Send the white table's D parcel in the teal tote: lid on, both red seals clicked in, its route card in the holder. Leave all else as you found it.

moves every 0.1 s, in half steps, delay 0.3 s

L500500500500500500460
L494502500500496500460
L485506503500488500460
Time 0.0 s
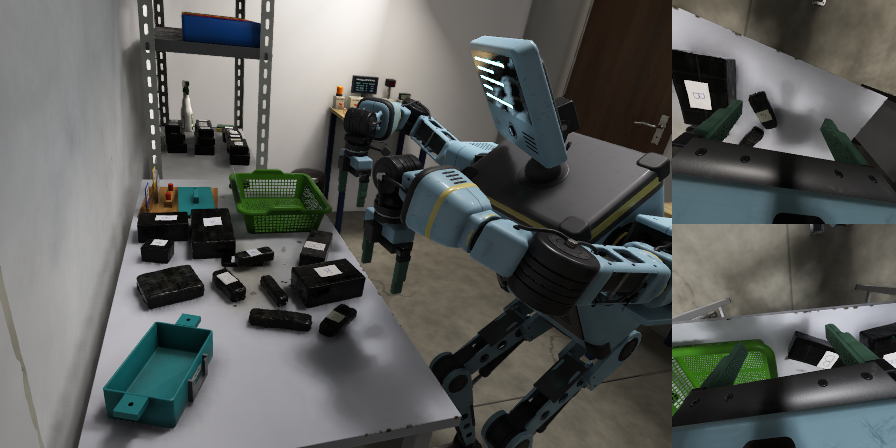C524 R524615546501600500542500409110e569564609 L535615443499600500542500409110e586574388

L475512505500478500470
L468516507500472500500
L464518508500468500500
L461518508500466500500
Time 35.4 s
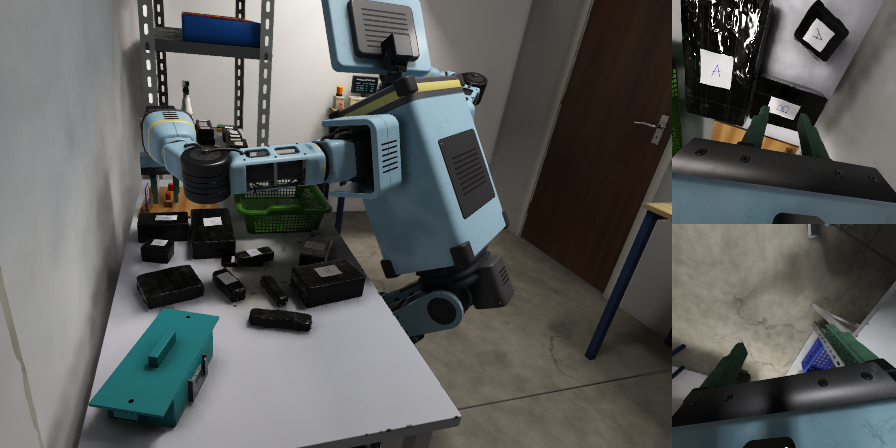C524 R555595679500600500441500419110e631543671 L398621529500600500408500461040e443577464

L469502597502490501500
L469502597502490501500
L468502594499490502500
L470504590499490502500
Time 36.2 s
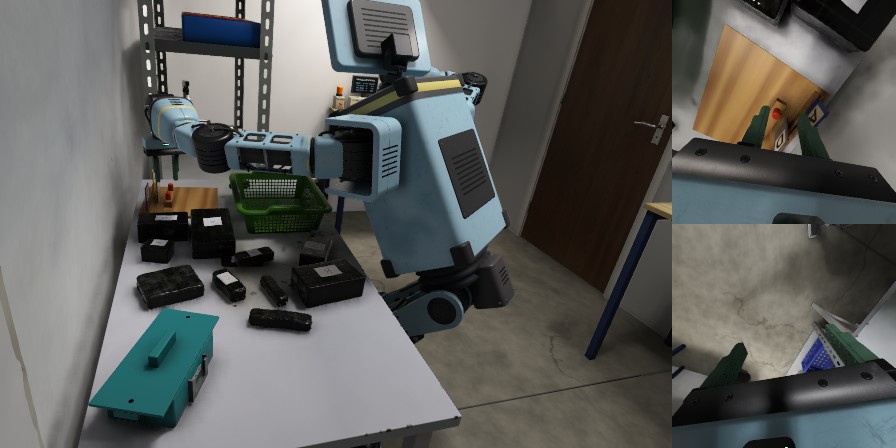C524 R555595679500600500441500419110e631543671 L385622571501600500415501447040e436577512

hold
hold
hold
hold
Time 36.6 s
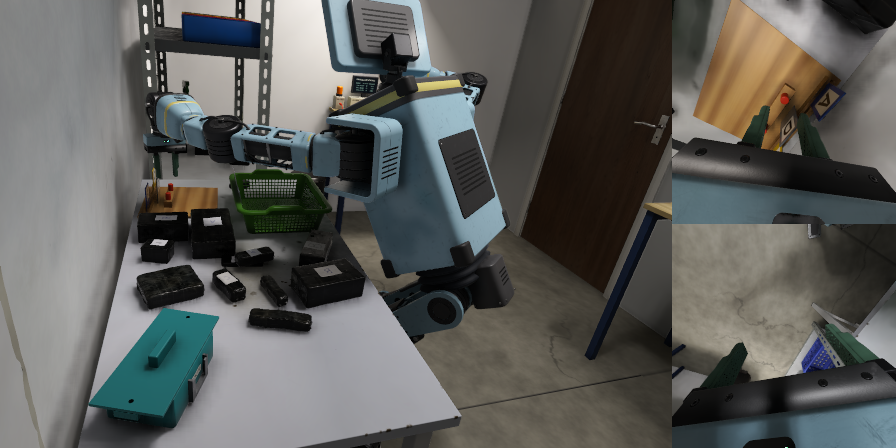C524 R555595679500600500441500419110e631543671 L382622577500600500416500445040e439575525

L500512500500492500494
L501524498500486500500
L503538500500482500500
L503548500500480500500e501518496
L501552498500484500500
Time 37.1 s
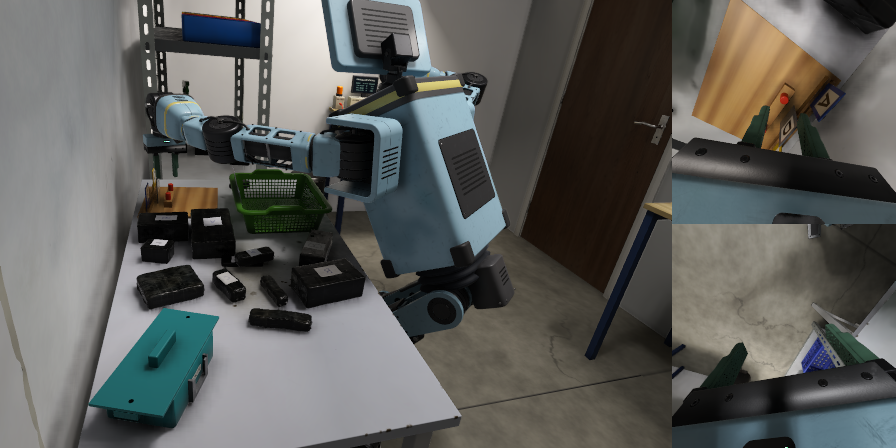C524 R555595679500600500441500419110e631543671 L382623577500600500418500443037e439575525

L500546500500490500500
L500542500
L500530500
L500516500
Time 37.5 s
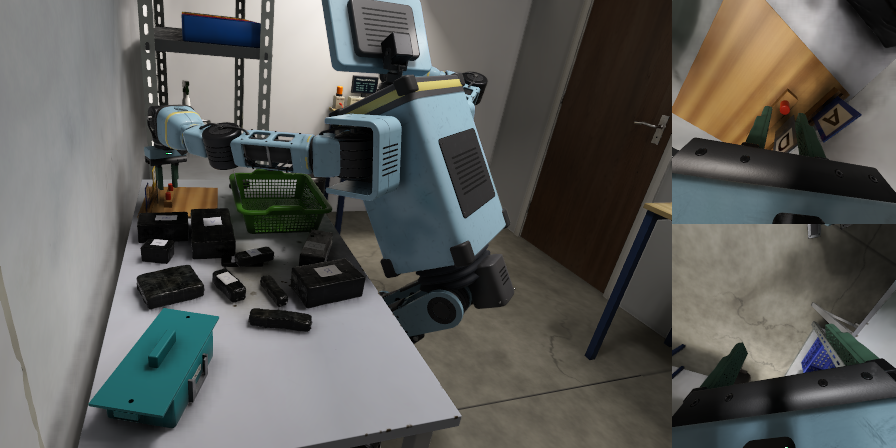C524 R555595679500600500441500419110e631543671 L382633577500600500426500433034e439579524

L500504500
hold
L500500500500498500466
hold
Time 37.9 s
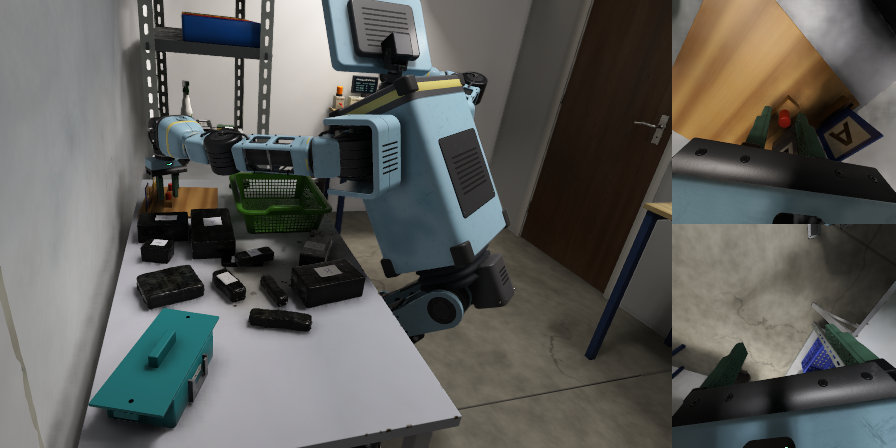C524 R555595679500600499441500419110e631543671 L383640577500600500427500431034e440583525

hold
hold
hold
hold
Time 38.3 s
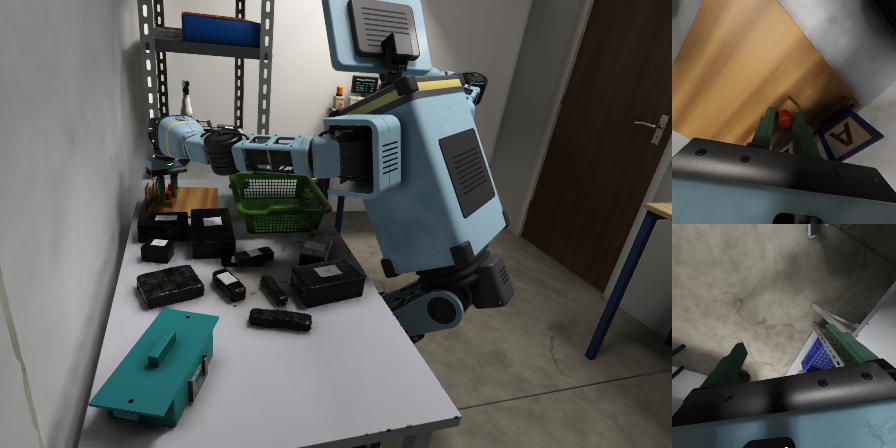C524 R555595679500600500441500419110e631543671 L383640577500600500428500431018e440583525

hold
hold
hold
L500476500
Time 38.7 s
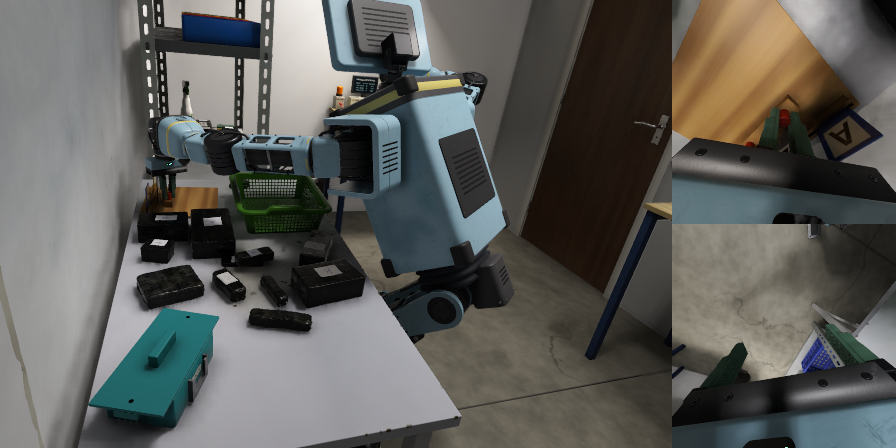C524 R555595679500600500441500419110e631543671 L383640577500600500428500431014e440583525

L498450499
L501428496500502500500
L504420490
L508422470500504500500
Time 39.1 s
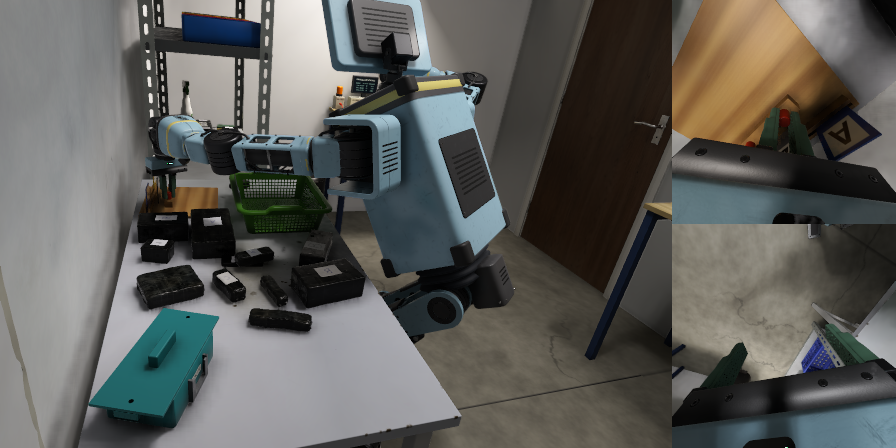C524 R555595679500600500441500419110e631543671 L383638577500600500428500431014e440582525

L513434445500506500500e480478422
L520458422500510500500
L526482406498512499500
L527496399500512497500
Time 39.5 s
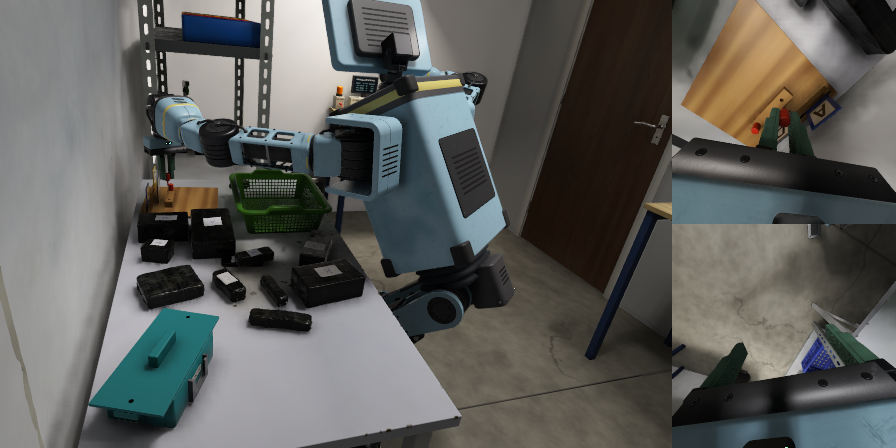C524 R555596679500600499441500419110e631543671 L383621574500600500426500432014e437576519

L527500399500512497500
L527500399500512500500
L528502400500512500500
L527500399500512497500
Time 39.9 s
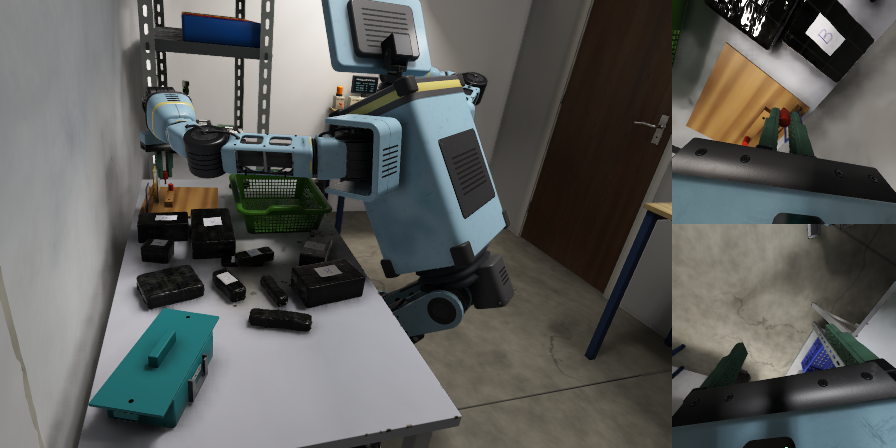C524 R555595679500600499441500419110e631543671 L389615554499600500421500438014e435576495

L527500399500512497500e533490407
L527502399498512499500e539486409
L527500399500512500500e546484410
L528500400500512500500
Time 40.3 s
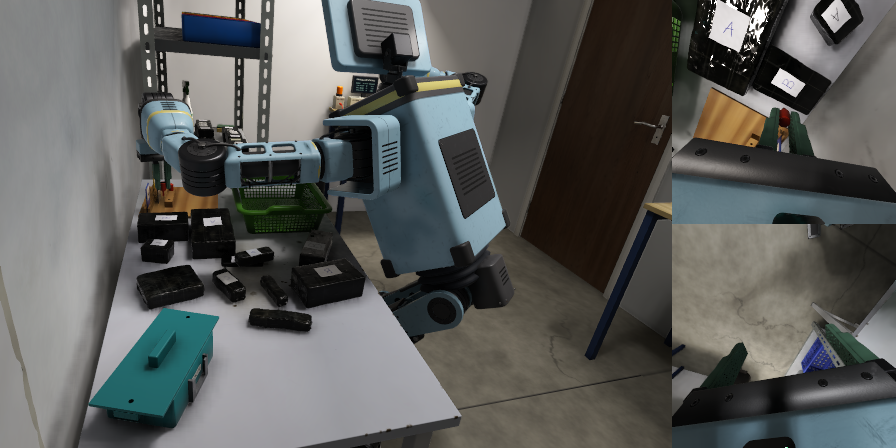C524 R555595679500600499441500419110e631543671 L395615532500600500416500446014e440577472

L527500402500512500500
L525500400498512499500
L525500400500512497500
L525500400501512498500
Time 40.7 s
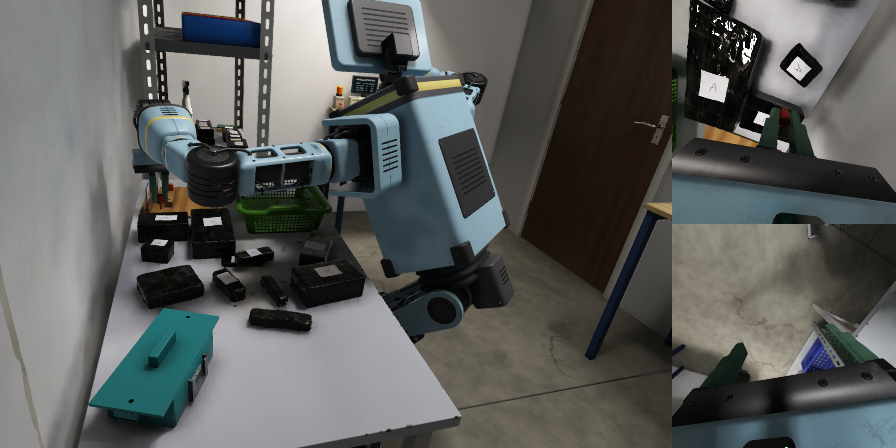C524 R555595679500600499441500419110e631543671 L401615510499600500411499454014e450573451

L528500400500512500500
L528500400500512500500
L525500400500512500500
L525498400500512500500e568482461
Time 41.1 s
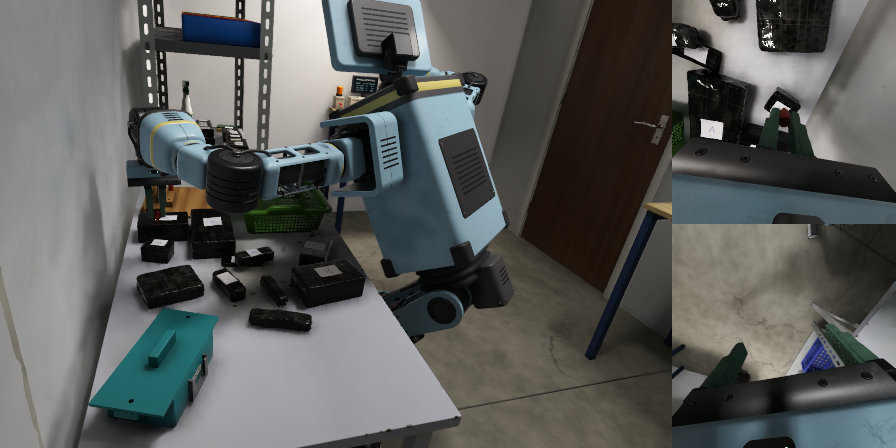C524 R555595679500600499441500419110e631543671 L407616488500600500407500463014e464569436

L525500400498512499500
L525500400498512499500
L527500399500512500500
L527498399500512500500
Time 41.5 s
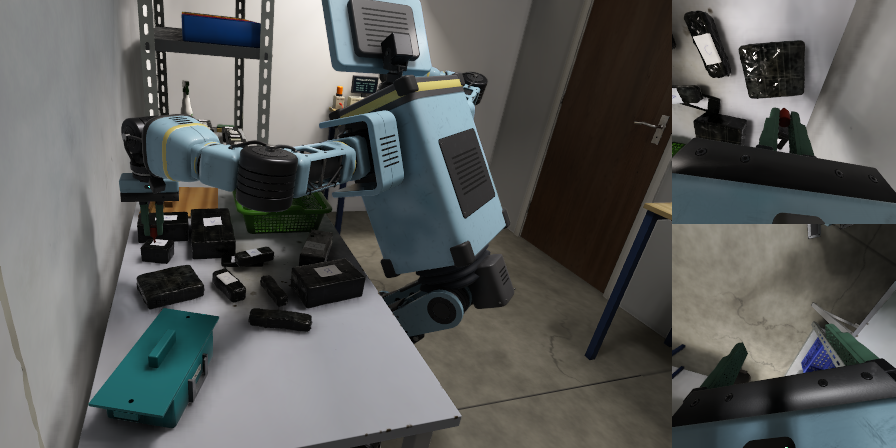C524 R555596679500600499441500419110e631543671 L413616465500600500404500472014e480563426

L528500400500512500500e554492483
L527500402499512502500e546498487
L525500400499512502500e540498490
L525500400498512499500
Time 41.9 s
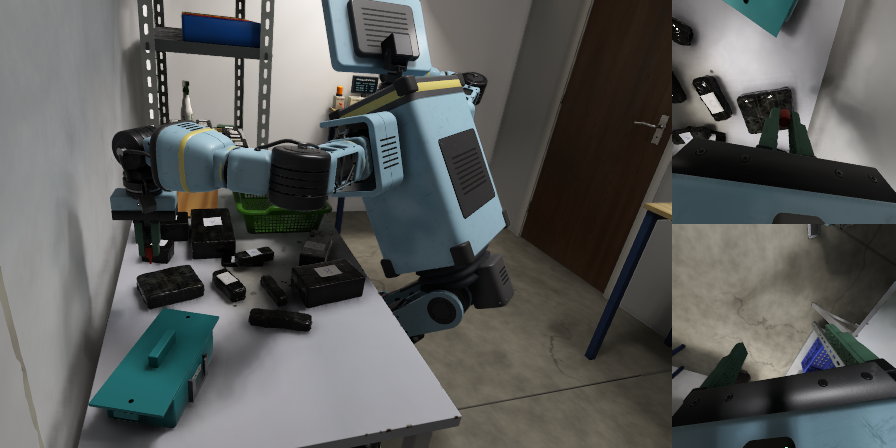C524 R555595679500600500441500419110e631543671 L420615443500600500402500481014e493559421

L525500400498512499500
L525498400500512500500
L527498399500512500500
L527500402500512500500
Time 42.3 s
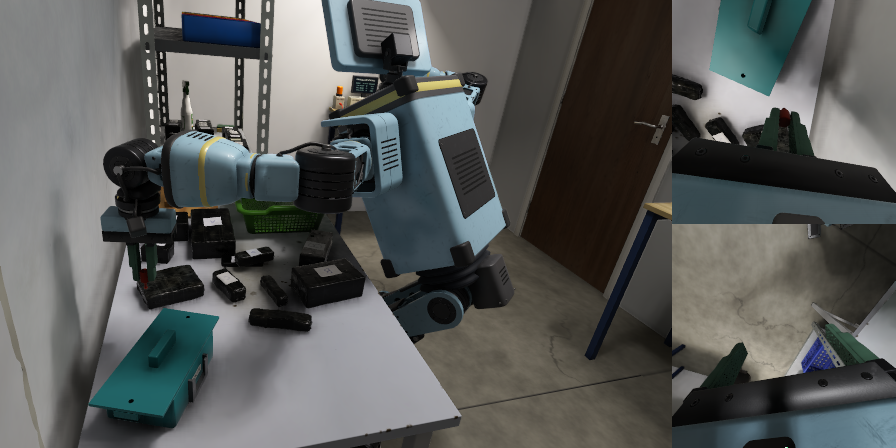C524 R555595679500600499441500419110e631543671 L426616421500600500401500490014e502558419

L527500402499512502500
L527500399497512500500
L525500400498512499500
L524506405500512500500
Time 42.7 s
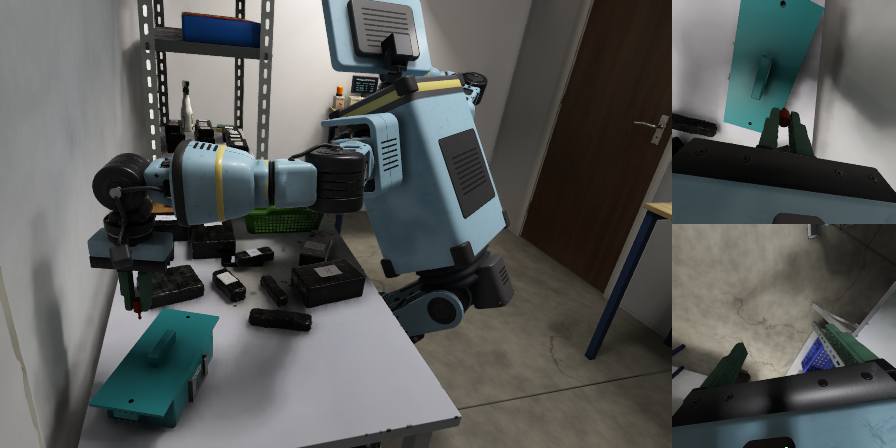C524 R555595679500600499441500419110e631543671 L432616399500600501400500499014e506558418

L521512415499510502500
L513522445497508500500
L505532476
L500522494
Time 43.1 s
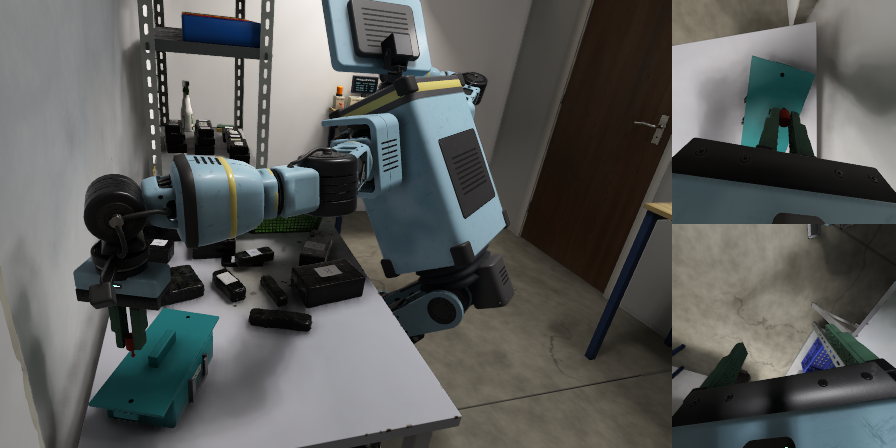C524 R555595679500600499441500419110e631543671 L438616377500600501400500508014e502560418

L498506499
hold
hold
L499516502502500501500
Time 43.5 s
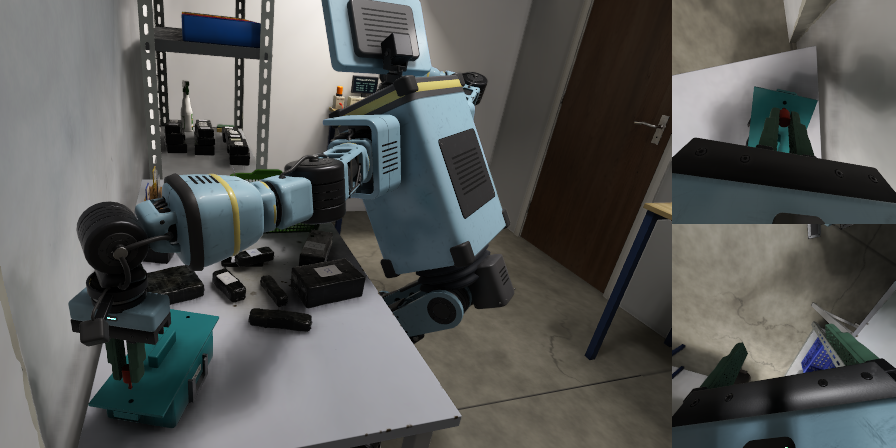C524 R555595679500600499441500419110e631543671 L440621369500600500401500512014e499563419

L500530500503500500500
L500532500
L500528500
L500528500
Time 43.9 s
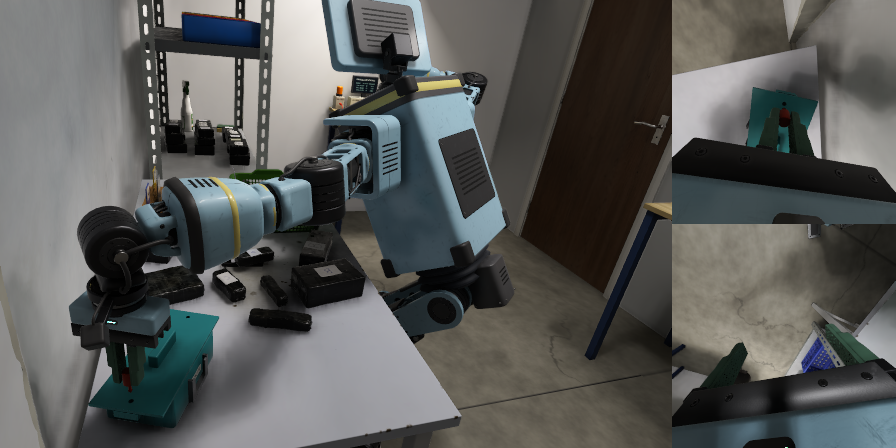C524 R555595679500600500441500419110e631543671 L440624369500600500401500512014e499564419

L500530500
L500530500
L500526500
L500526500
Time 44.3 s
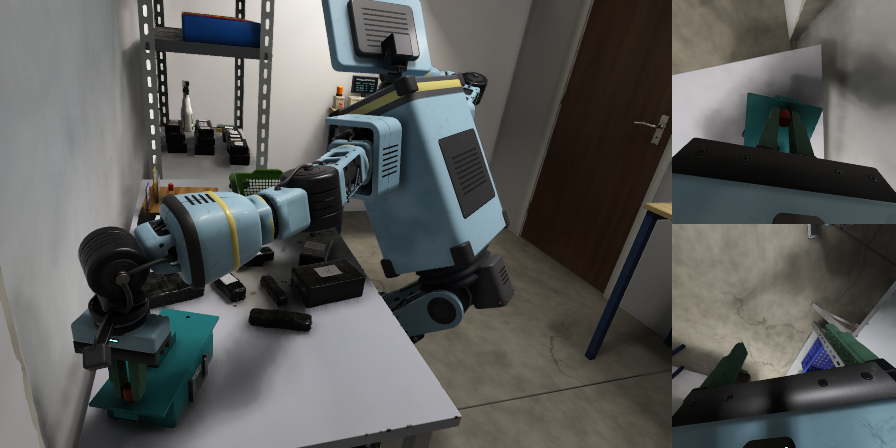C524 R555595679500600500441500419110e631543671 L440630369500600501401500512014e498567419

L500524500
L499516502
L499506502
L499496502
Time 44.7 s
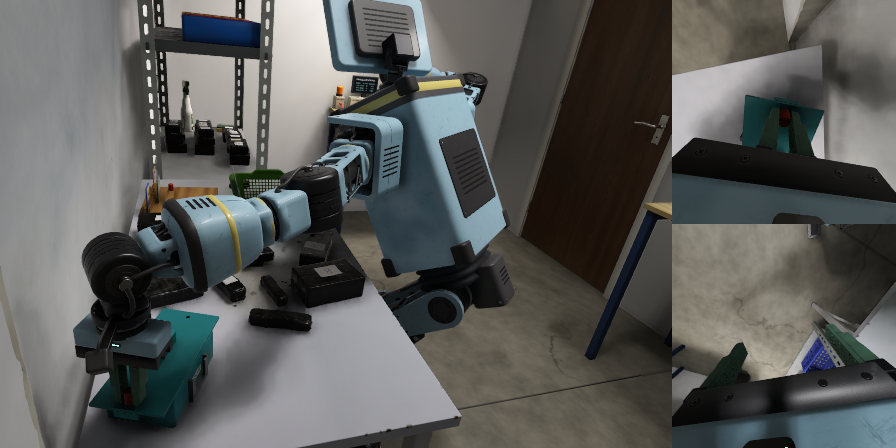C524 R555596680500600499441499419110e631543671 L440631369499600500401499511014e497568419

L502490501
L502488501
hold
L500496503503500500500
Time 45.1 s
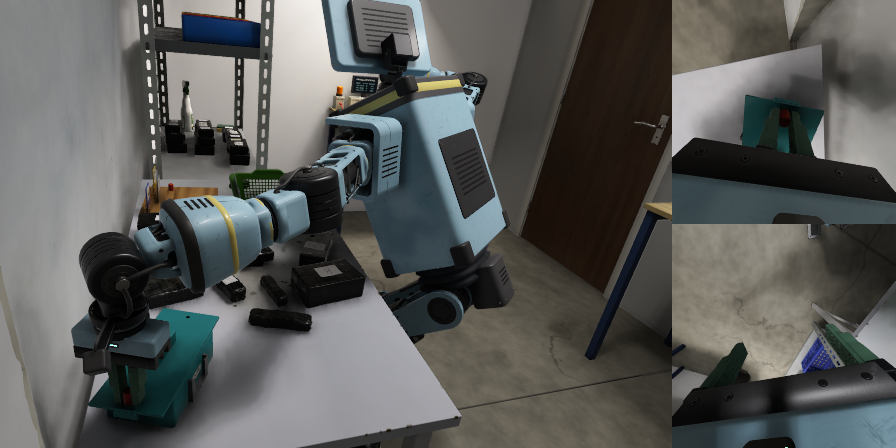C524 R555595679500600500441500419110e631543671 L440631369500600500401500512014e498567419

hold
hold
L502500501
L502502501503500500526
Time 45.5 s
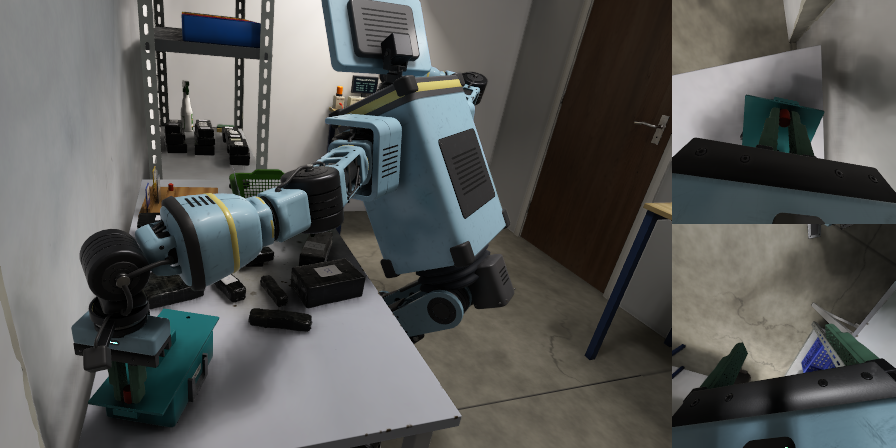C524 R555595679500600500441500419110e631543671 L440630369500600500401500511014e498567419

L500502503
hold
hold
L501496498
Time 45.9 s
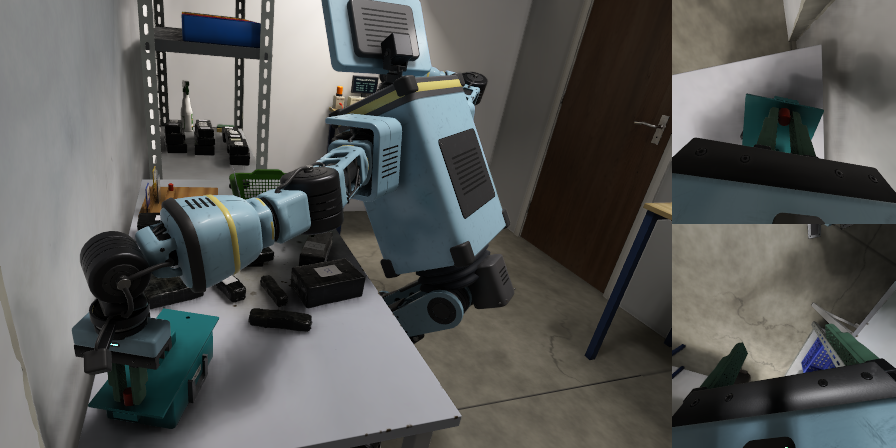C524 R555595679500600500441500419110e631543671 L440631369499600501401499511024e498567419

L500476500
L499454504
L495446524
L487448549
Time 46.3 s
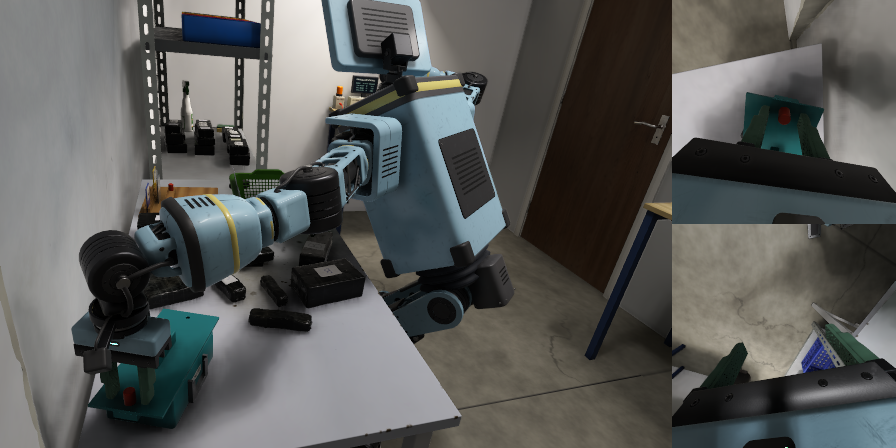C524 R555595679500600500441500419110e631543671 L440630369500600501401500511040e498567419

L480468575
L475492593500502500500
L475502600e520496496
L473504601e510500498
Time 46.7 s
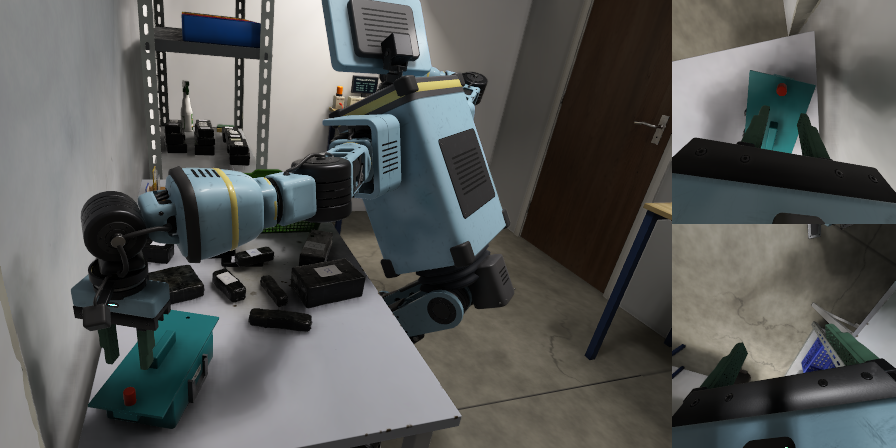C524 R555595679500600500441500419110e631543671 L438619377500600501401499511040e501562418

L472504600
L472502600500502500500
L473502601
L473502601
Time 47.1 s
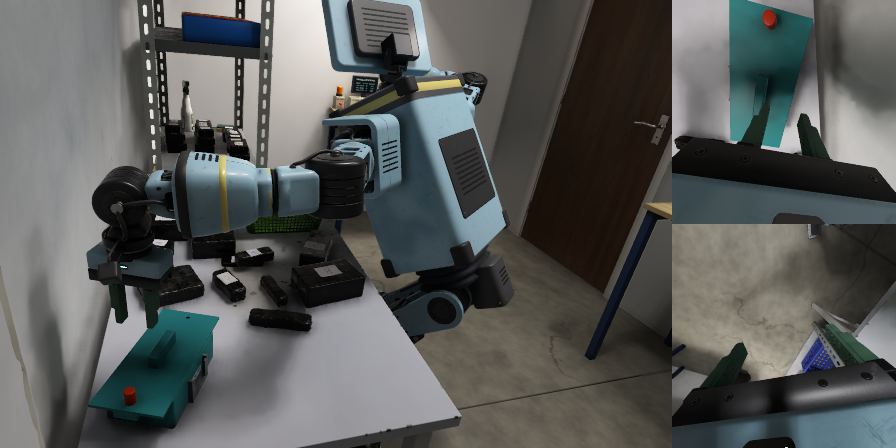C524 R555595679500600500441500419110e631543671 L432619398500600501401500512040e506560418

L472502600e469508505
L472502600501502498500e465510507
L473502601e458510509
L473502598
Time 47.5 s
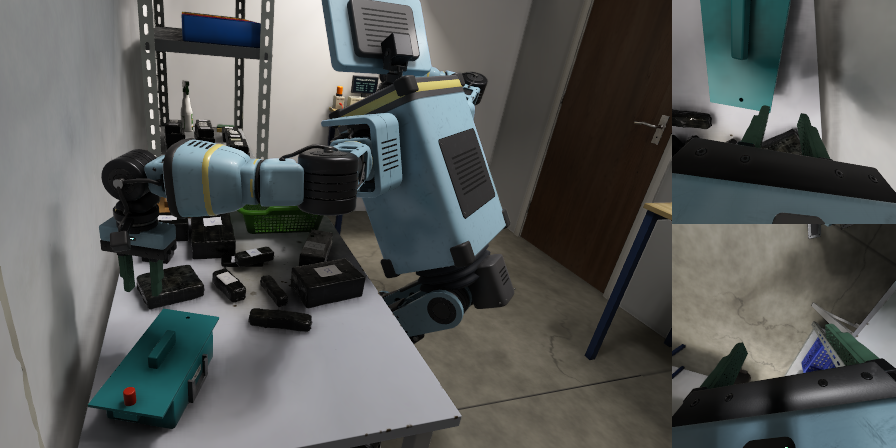C524 R555595679500600500441500419110e631543671 L425619421500600500401499513040e503559418

L473502598
L473504601500502500500
L473502601
L473502598
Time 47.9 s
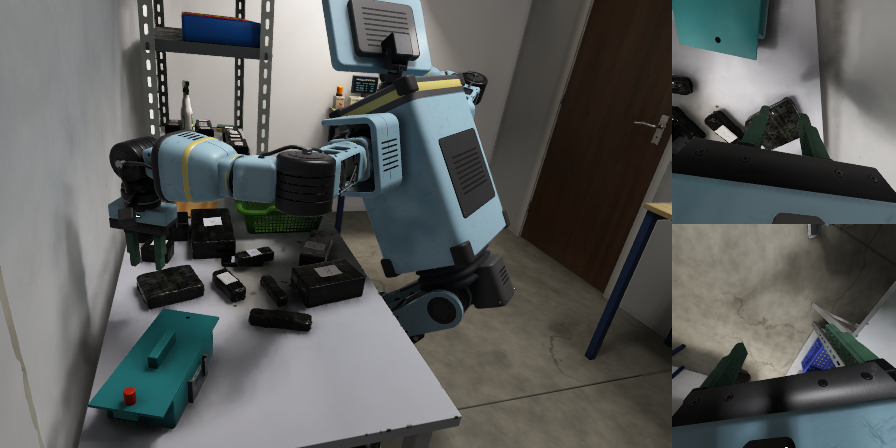C524 R555595679500600500441500419110e631543671 L419619443500600500401500514040e494561420

L473502598
L472502600
L472502600500502500500
L472502600
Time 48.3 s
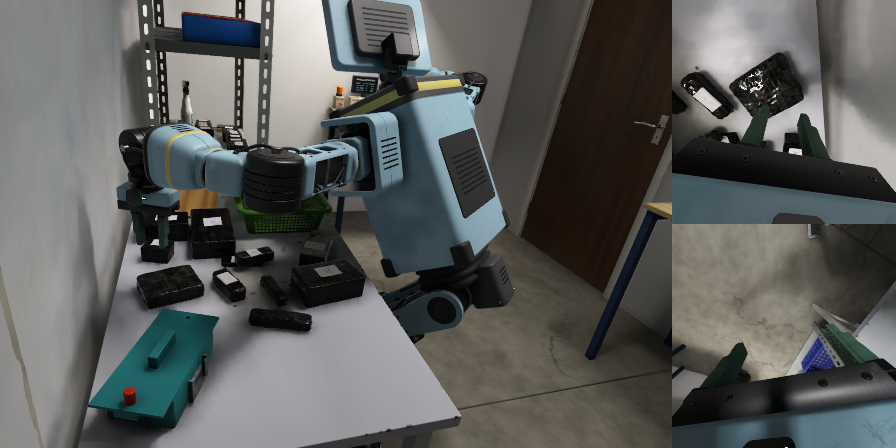C524 R555595679500600500441500419110e631543671 L413620465500600500401500515040e481563425

L475502600
L473502598502502501500
L472502600
L472502600e439520574
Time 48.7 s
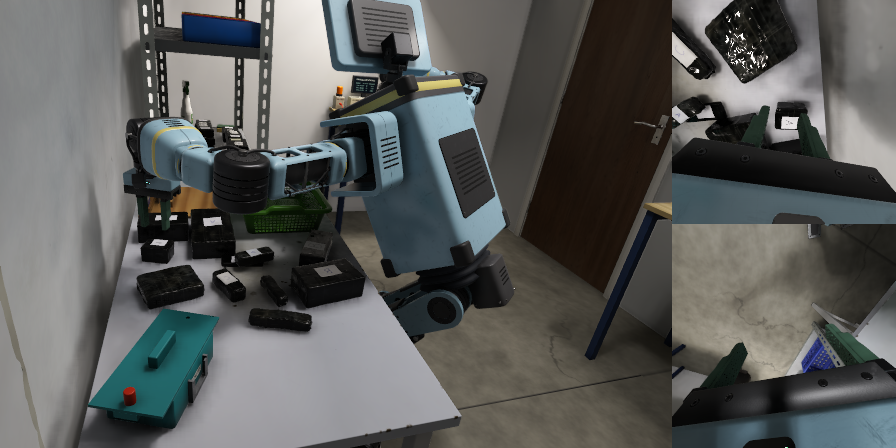C524 R555595679500600500441500419110e631543671 L407620487500600500401500516040e466568435

L473502601e442514579
L473502598500502500500e448512582
L473502598e454510584
L473502601
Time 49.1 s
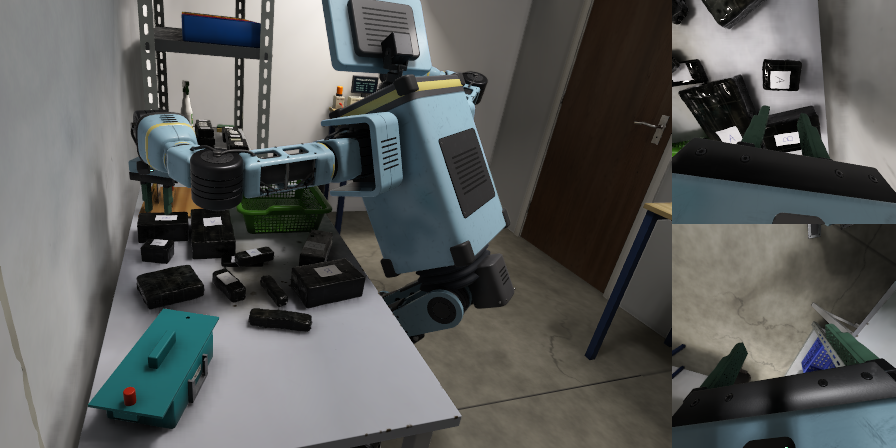C524 R555595679500600500441500419110e631543671 L399620512500600500401500516040e449574454

L473502601
L473502598500502500500
L473502598
L473502598
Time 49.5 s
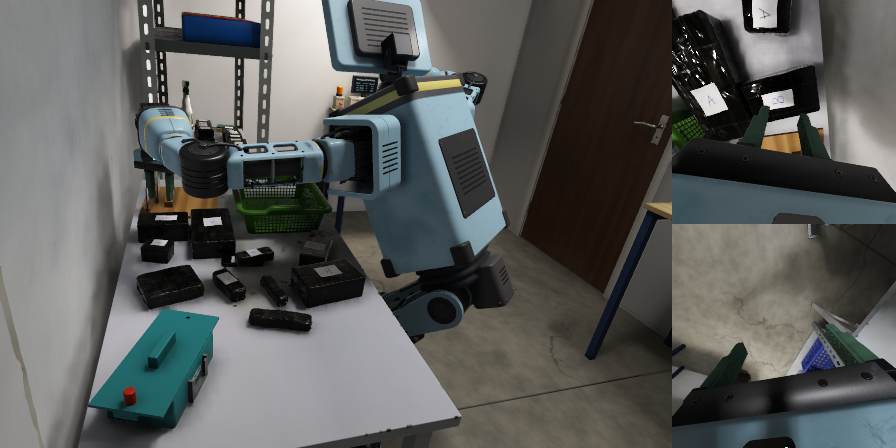C524 R555595679500600500441500419110e631543671 L394621532500600500402500517040e441576468

L474502597
L475502590
L479502570500502503500
L486500546
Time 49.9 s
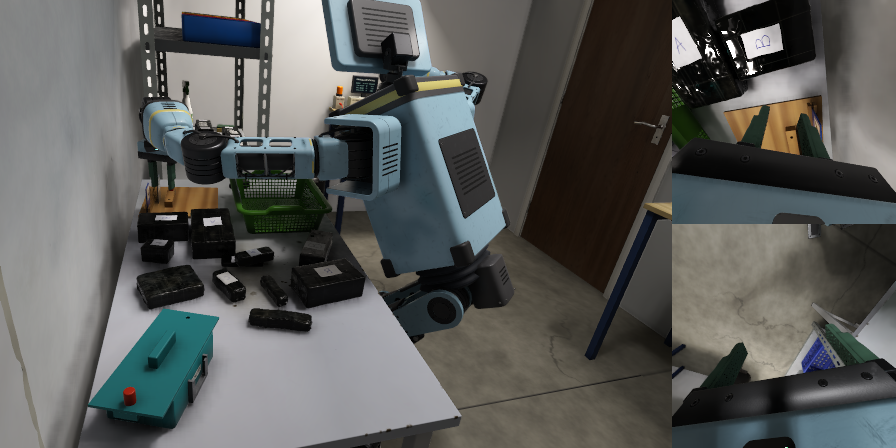C524 R555595679500600500441500419110e631543671 L388621554501600500402501518040e436577491

L494500522
L498500506500500500500
hold
hold
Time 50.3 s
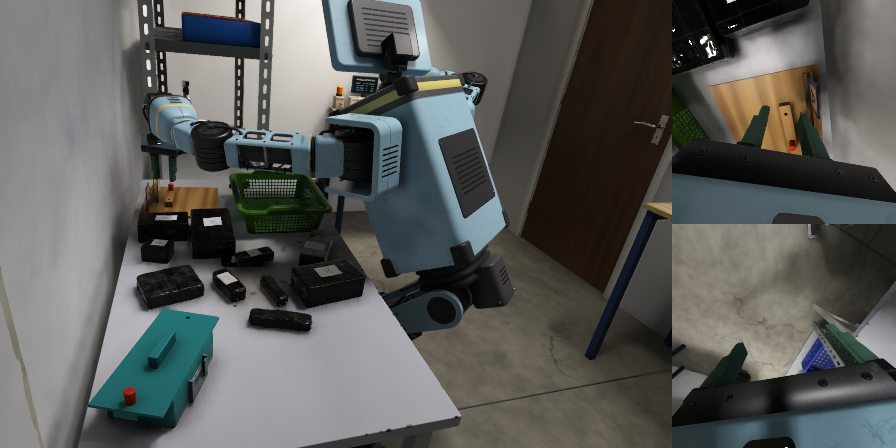C524 R555595679500600500441500419110e631543671 L384621567500600500402500519040e436575510

hold
B505496500
B514488501
B523480501
B530474501
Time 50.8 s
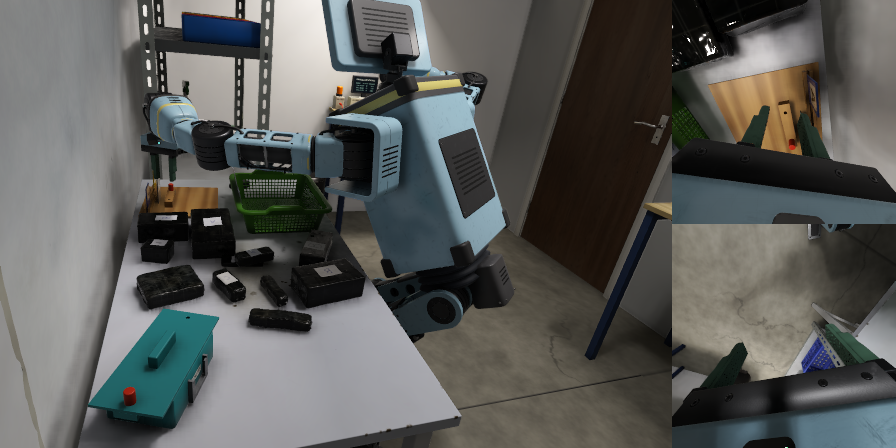C524 R555595679500600500441500419110e631543671 L384621567500600500402500519040e436575511

B533471500
B532471500
L501500498 B528475501
B522481501
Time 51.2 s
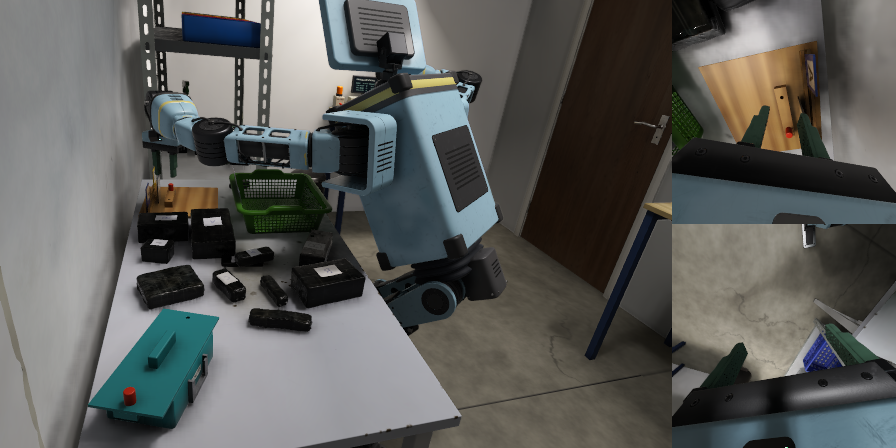C524 R552595691500600500442500419110e628543682 L381621579500600500402500519040e433575522

B513489500
hold
hold
L502512494500506500493 B500500500
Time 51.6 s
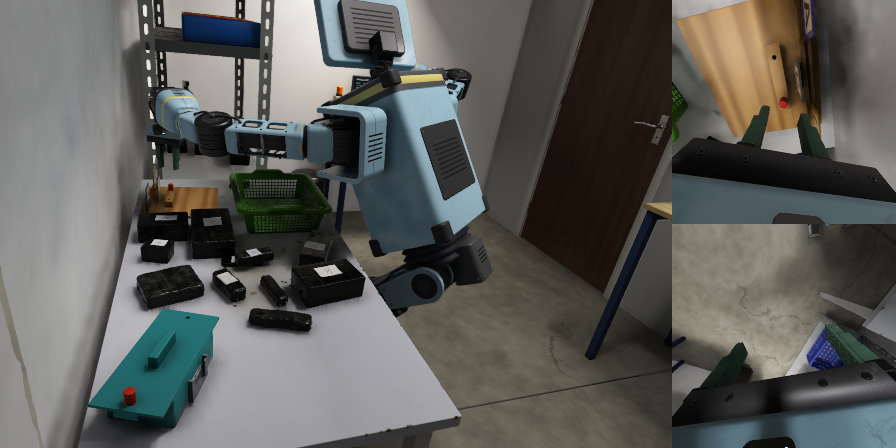C524 R548596708500600499442500419110e624543699 L378621595500600500402500519040e430575539

L503532497500512500500
L504548501500516500500
L504552498502516501500
L504550493503510500500
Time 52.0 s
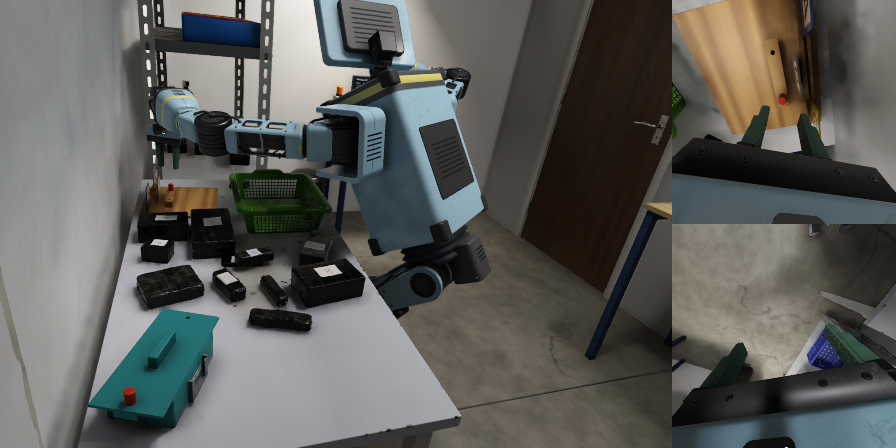C524 R548595708500600500442500419110e624543700 L377622595500600500402500520037e429576540

L503544497501506498500
L502538501
L502530501
L500516500
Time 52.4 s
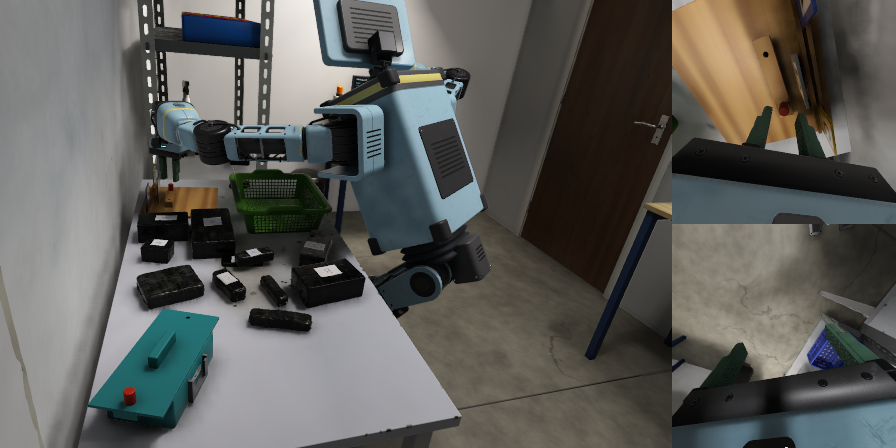C524 R548595709500600500442500419110e624543701 L378633595500600500405500530033e429582538

hold
hold
L500500500500500500467
hold
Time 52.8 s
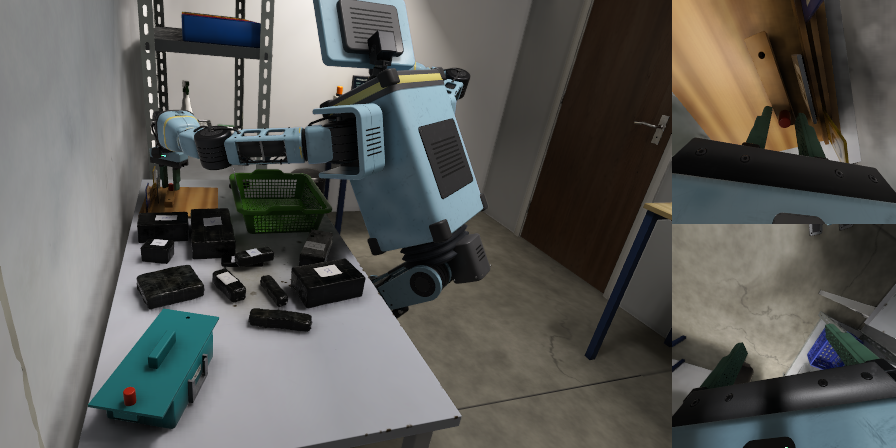C524 R548595709500600500442500419110e624543701 L378639595500600500405500532033e430585538

hold
hold
hold
hold
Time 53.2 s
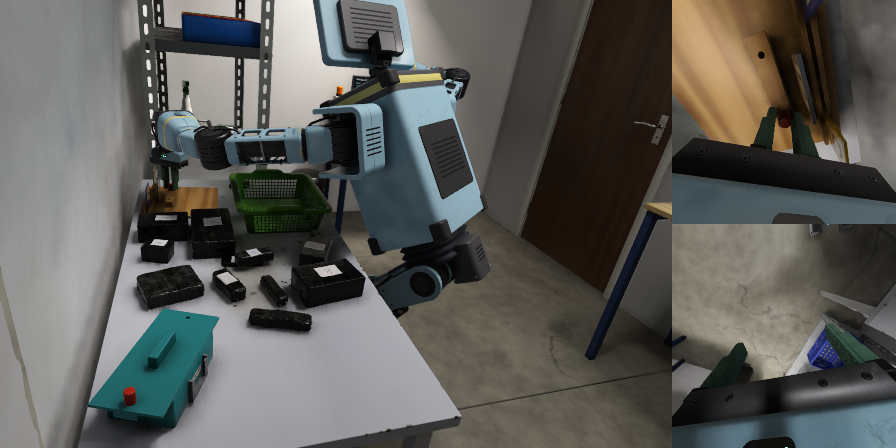C524 R548595709500600500442500419110e624543701 L378639596500600500405500532015e430585538

L500474500
L500446500
L501424496
L505418488e493460483
L512422465e493464457
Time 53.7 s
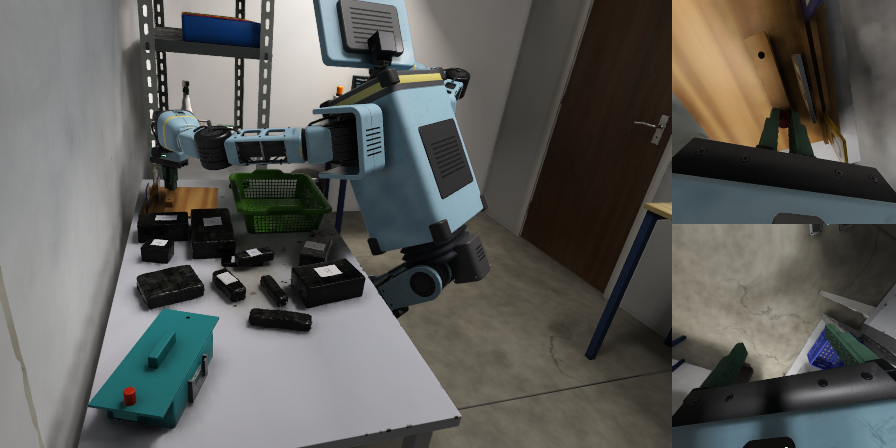C524 R548595709500600500442500419110e624543701 L378637595500600500405500532014e430584538

L521434442500498500500e496476428
L528460419500496500500
L534484405
L537498400498496499500
